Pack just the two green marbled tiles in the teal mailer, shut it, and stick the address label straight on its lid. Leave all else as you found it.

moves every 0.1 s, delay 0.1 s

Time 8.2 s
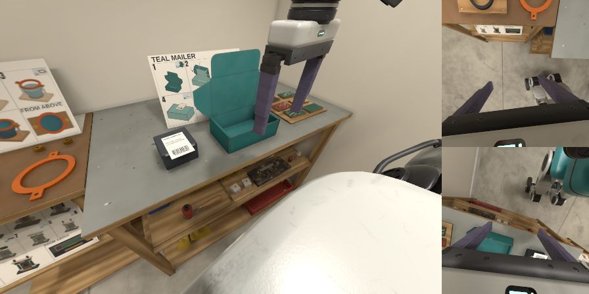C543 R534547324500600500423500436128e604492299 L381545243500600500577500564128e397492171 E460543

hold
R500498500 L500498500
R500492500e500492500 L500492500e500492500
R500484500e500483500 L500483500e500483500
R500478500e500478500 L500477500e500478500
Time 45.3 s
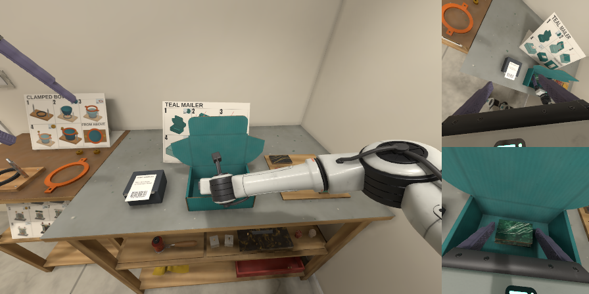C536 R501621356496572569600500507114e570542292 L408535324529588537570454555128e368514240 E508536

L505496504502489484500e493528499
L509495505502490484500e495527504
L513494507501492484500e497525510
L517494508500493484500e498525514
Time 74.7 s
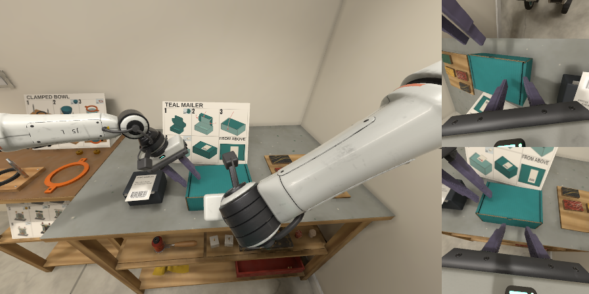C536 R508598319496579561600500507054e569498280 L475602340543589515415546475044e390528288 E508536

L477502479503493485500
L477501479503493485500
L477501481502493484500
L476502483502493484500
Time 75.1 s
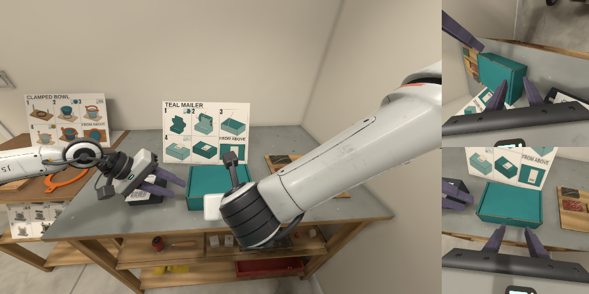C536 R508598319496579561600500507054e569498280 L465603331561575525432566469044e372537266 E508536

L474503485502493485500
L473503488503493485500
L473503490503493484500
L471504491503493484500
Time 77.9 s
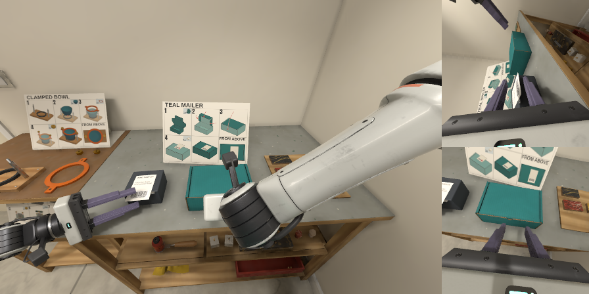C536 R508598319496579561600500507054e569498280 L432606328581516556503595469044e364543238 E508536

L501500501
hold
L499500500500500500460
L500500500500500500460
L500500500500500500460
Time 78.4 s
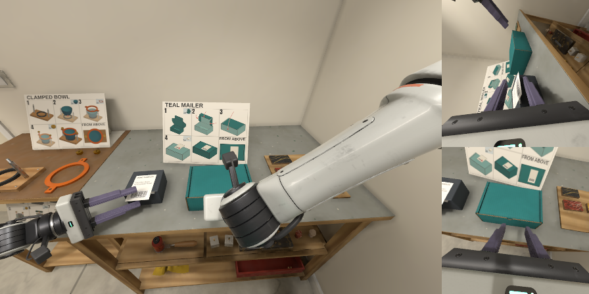C536 R508598319496579561600500507054e569498280 L433606329581516556503595469044e364543239 E508536

hold
hold
L500500500499500500472
hold
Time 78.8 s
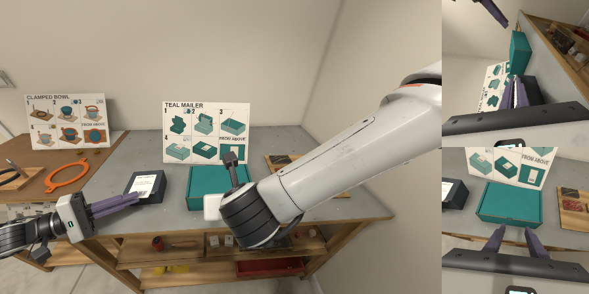C536 R508598319496579561600500507054e569498280 L433606328581516556503595469000e364543239 E508536

hold
hold
hold
hold
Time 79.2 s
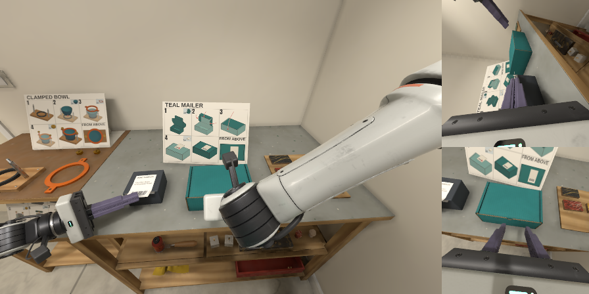C536 R508598319496579561600500507054e569498280 L433606328581516556503595469000e364543239 E508536

hold
R498498510497500500470 L500490500e498497494
R496496521494500499500 L502479500e498494487
R494493532490500499500 L509473500501500500500e498495484
R491490540487500499500e501503501 L517471502e499496488
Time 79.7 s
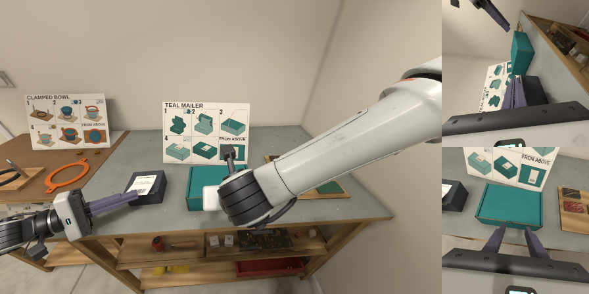C536 R507598323497582557600499507054e570498280 L433602328581516556503595469000e364542236 E508536

R490488545486500500500e497518510 L528478504501501500500e500499499
R490488545486500499500 L538488505502501500500
R492490542487500499500 L543494506
R492490538488499500500 L544499505502501500500
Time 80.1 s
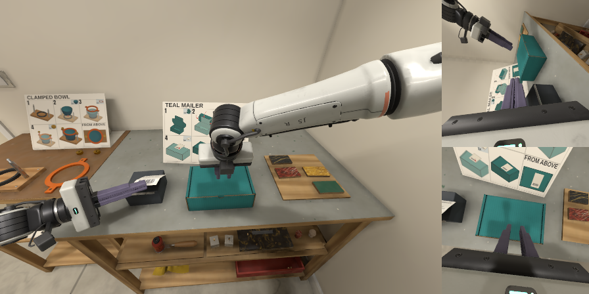C536 R503593342499592538600499506024e567505285 L445592330581515556503596471000e364541235 E508536

R494491532490499500500 L546500506
R495493527493500500500 L549501506502501500500
R497495519496500500500 L550501505503501500500
R499498509 L550501506
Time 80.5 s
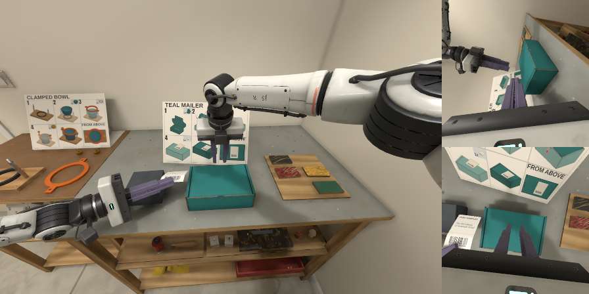C536 R500589356499598522600500507024e555516289 L466592333582513555502596473000e366543250 E508536

R500499504 L550502506502500501500
L550501506502501501500e521513541
R500499501500500500500 L545501506502501500500e523510539
L539501506502500500500
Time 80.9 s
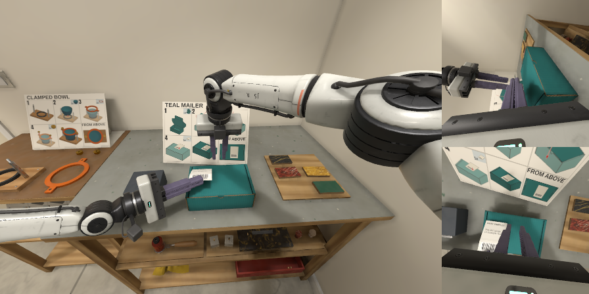C536 R500588359499598521600500507024e552518289 L489593335583512554502597477000e374548269 E508536

L529500504
L517500502501500501500
L508500501
hold
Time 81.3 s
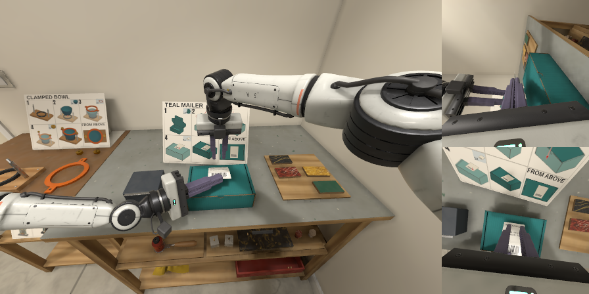C536 R500588359498598520600500507024e551518289 L502593337583511554501598479000e382551280 E508536

hold
hold
hold
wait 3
R500504500 L499502503
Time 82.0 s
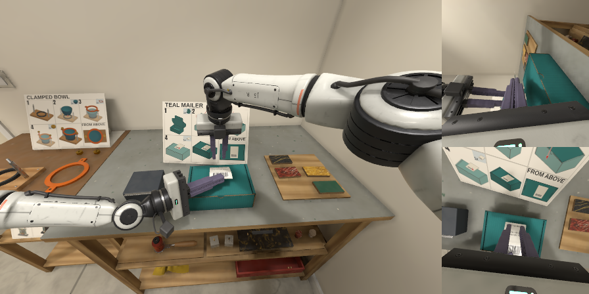C536 R500588359498598520600500507024e552518289 L503593337583511554501598479000e383551281 E508536

R500510500 L499504505
R500517501 L500507505
R500521501 L499510505
R500522500 L499511502
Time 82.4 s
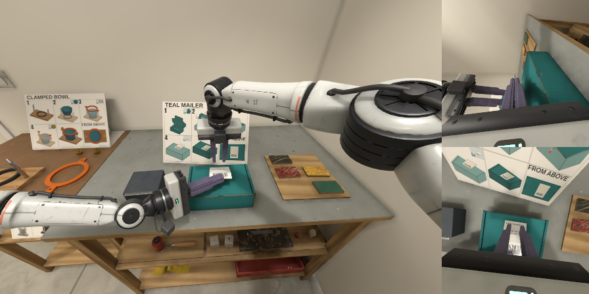C536 R500594359499598520600500507024e552520290 L503595339583511554501598479000e383552281 E508536

R500521501 L500511499
R500520501 L500511497
R500517500 L500509498
R500514500 L500506498
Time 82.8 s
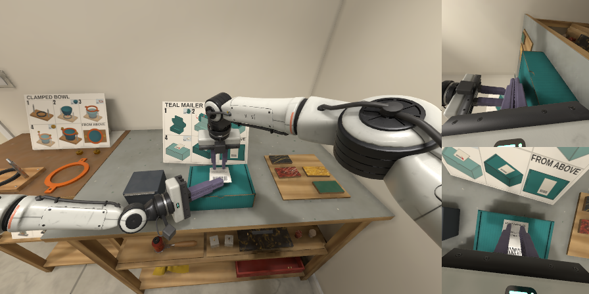C536 R500603359499598520600500507024e552525291 L502600339583511554501598479000e384555282 E508536

R500511500 L500503499
R500508500
R500506500 L500500500500500500514
hold
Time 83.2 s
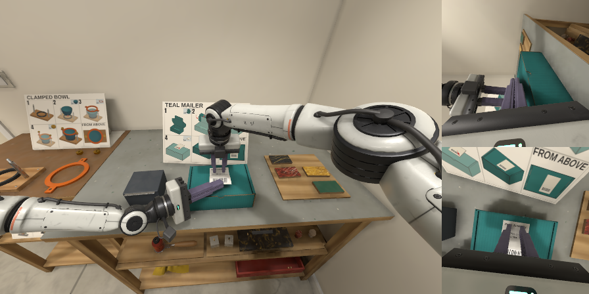C536 R500607359498598521600500507024e552527292 L502601339583511554501598479000e385556282 E508536

hold
hold
hold
L497499496
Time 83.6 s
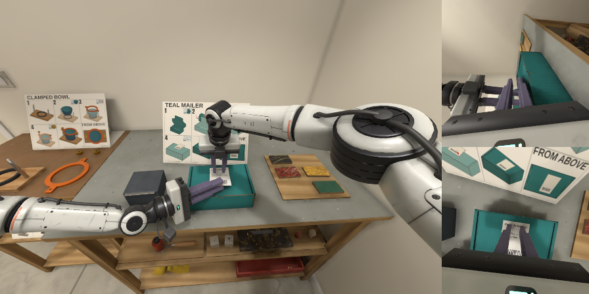C536 R500607359498598521600500507024e552528292 L502601338583511554501598479014e385556282 E508536

L494499490
L491499483
L489498479
R500501500 L486496479
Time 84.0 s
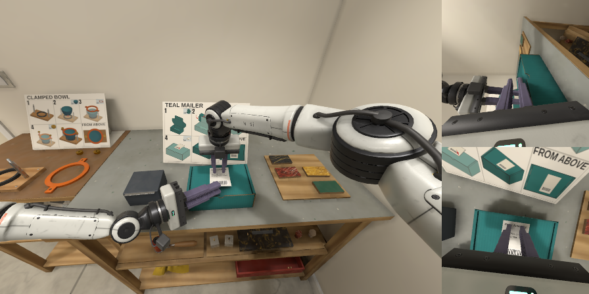C536 R500607359499598521600500507024e552528292 L499601333583511554501598479014e382555279 E508536

R500499498 L483493481500500499536
R501492493 L480491485
R501487487 L480490488
R502491480 L485492491
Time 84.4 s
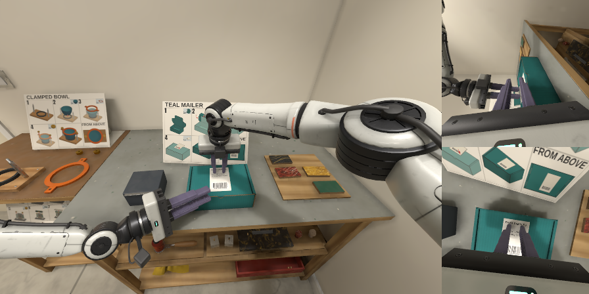C536 R500605357498598521600500507024e553526291 L491597325583511555501598479033e375552269 E508536

R502500477 L490495495
R502509485 L495498498
R501514494
R499511498
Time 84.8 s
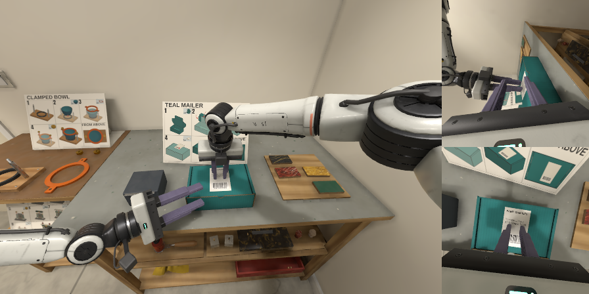C536 R501606349499598521600500507024e559521291 L487595323583510554501598479050e371550263 E508536

hold
R499497498
R500490496
R501484491
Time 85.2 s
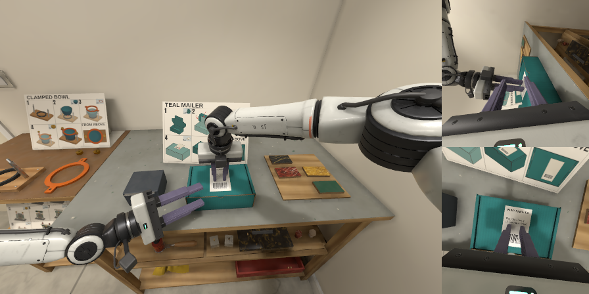C536 R501606349499598520600500507024e559522291 L487596323583510554502598479050e371550263 E508536

R501485483
R502495481
R501505483e505491497
R501512490e499498500
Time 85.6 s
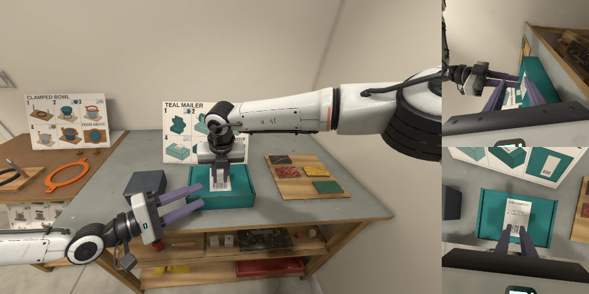C536 R501602342498598521600500507024e563516289 L487596323583510554502598479050e371550263 E508536

R500515495e499505502
R500514498
R500508500
R500504500
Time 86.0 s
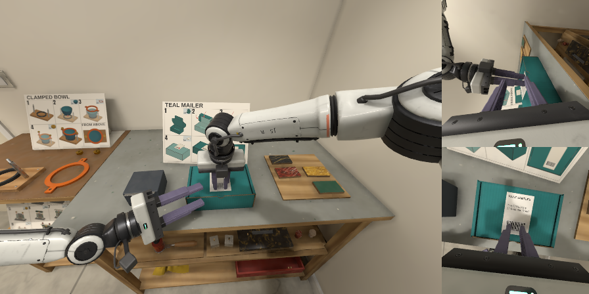C536 R501608340499598521600500507024e563517290 L487596323583510554502598479050e371550263 E508536

hold
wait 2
R501492499 L493495496
R502478498500500500540 L486489491500500500540
R506460497500500500540 L479483485500500500540
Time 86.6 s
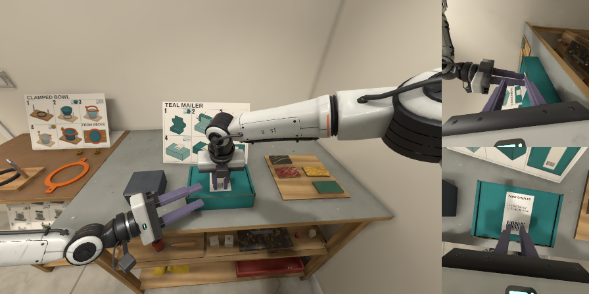C536 R502607339499598520600500507024e564516289 L486595322583510554502598479050e370549261 E508536

R510452495500500499540 L473480482500500500540
R511453494500501500540 L474480483500500500540
R511460494500500500540 L478483485500501500540
R509471496500500500540 L484488490500501500540
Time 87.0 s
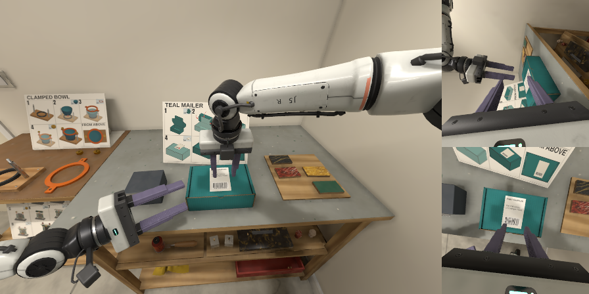C536 R505587338499598521600500506060e569507285 L475587315583511555501598479077e365542243 E508536

R505483497499500500540 L491493494500500500538
R502493500499500500539 L496497498
L499499500
R500500500
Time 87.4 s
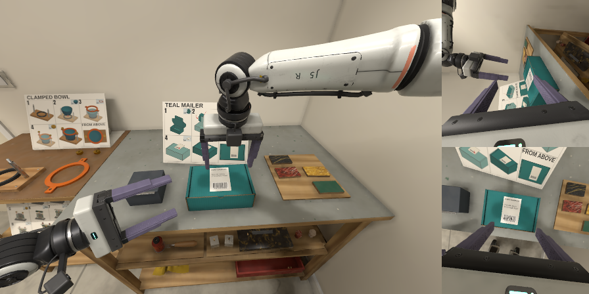C536 R508578336498598521600500507127e572503283 L470583312583511554501598479111e364539233 E508536

hold
hold
hold
hold
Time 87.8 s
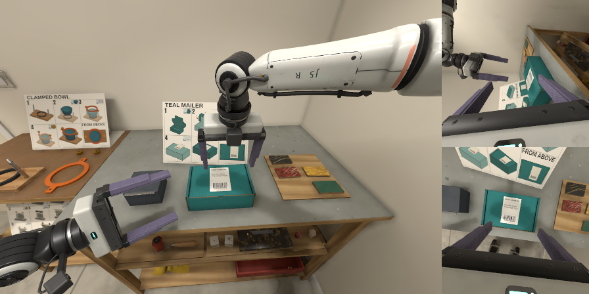C536 R508578336498598520600500507128e572503283 L470583312583511554501598479128e364539233 E508536

hold
hold
hold
hold
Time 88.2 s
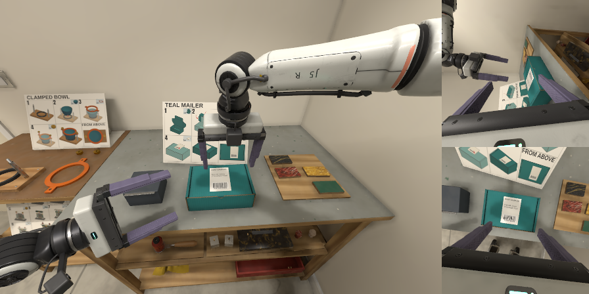C536 R508578336498598520600500507128e572503283 L470583312583511554501598479128e364539233 E508536

done
